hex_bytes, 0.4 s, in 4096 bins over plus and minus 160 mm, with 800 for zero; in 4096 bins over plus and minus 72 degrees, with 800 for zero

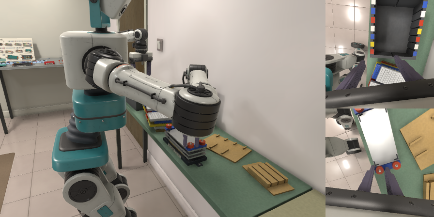R 114 413 695, 0 100 0, 100 0 1, 32. L -117 323 1229, 0 100 0, 77 0 64, 91. Base. Camera 500, 1 37 93, 100 -2 0

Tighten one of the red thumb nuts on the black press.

80080280F800800800DE78008008008008008004A5800800800
